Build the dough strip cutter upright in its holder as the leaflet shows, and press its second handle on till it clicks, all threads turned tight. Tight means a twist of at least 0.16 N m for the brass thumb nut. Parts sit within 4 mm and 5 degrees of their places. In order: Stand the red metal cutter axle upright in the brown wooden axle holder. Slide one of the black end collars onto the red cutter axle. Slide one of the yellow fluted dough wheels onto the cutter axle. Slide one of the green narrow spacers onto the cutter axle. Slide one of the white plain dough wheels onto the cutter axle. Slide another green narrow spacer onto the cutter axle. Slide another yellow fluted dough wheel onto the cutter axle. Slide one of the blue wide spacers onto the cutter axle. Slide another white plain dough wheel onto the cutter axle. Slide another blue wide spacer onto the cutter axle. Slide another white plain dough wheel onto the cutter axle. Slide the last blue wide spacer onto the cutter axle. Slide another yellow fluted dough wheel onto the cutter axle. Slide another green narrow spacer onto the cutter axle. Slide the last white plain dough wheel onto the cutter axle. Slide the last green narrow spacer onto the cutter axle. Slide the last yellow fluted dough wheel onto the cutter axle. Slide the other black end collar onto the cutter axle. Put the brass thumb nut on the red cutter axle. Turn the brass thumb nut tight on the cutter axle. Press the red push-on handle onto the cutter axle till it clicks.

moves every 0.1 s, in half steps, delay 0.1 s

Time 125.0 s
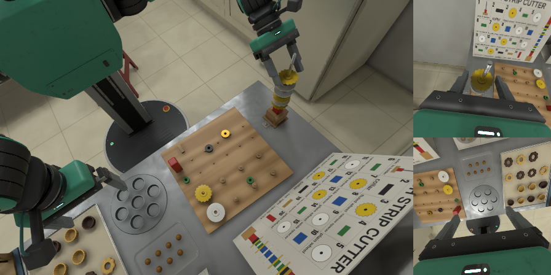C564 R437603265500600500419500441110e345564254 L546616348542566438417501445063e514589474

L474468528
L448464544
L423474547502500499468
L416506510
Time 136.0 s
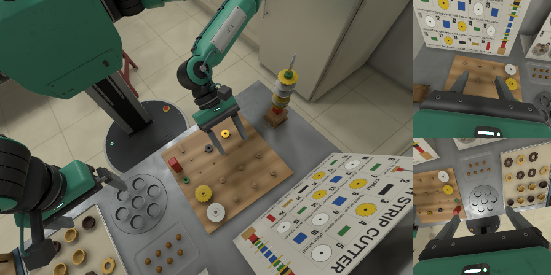C564 R437603265500600500419500441110e345564254 L506636304542567438417501444063e528590422

L443560398e478532371
L443560398e467534374
L448560405
L458552419
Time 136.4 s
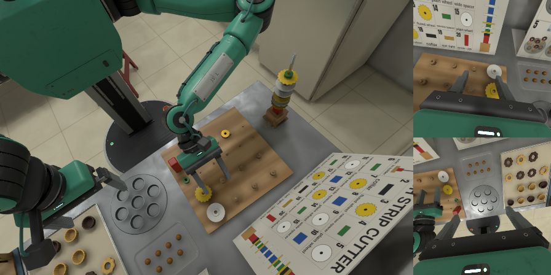C564 R437604264500600500419500441110e345564254 L494649281542566438417501444063e524597393

L476540448
L494528475
L504514492
L502508499
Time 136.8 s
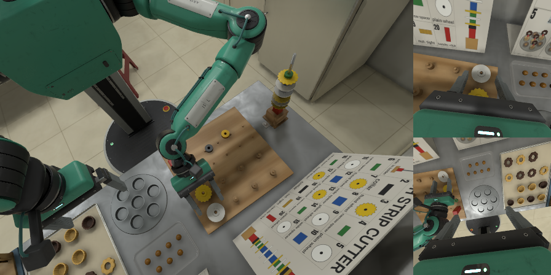C564 R437603264500600500419500441110e345564254 L490658271542566438417501444063e518603379

hold
L500500500
L500498500
hold
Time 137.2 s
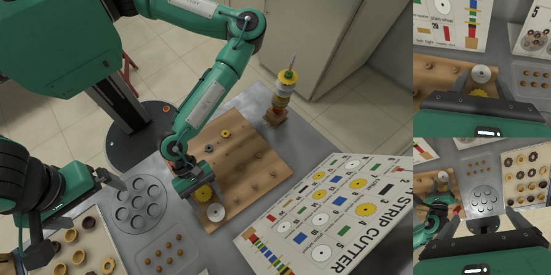C564 R437603264500600500419500441110e345564254 L490659270542566438417501444063e518604379

hold
hold
hold
L500498503
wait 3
L507510493
L515520482
L513520481499500498500
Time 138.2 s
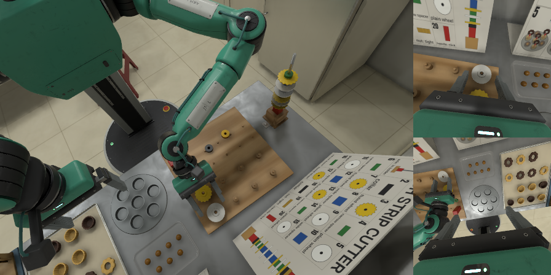C564 R437603265500600500419500441110e345564254 L491660270542566438417501445063e517604379

L508514484
L504508492
L503502498
hold
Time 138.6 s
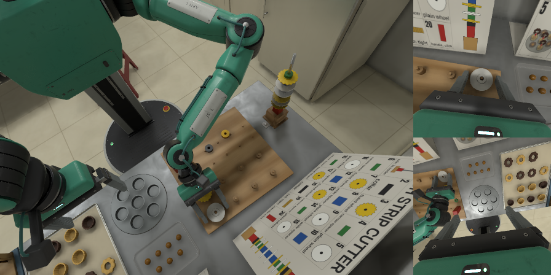C564 R437604264500600500419500441110e345564254 L493663266543566438417501445063e516606377

hold
L498498501500500500460
L498498501500500500460
L498498501500500500460
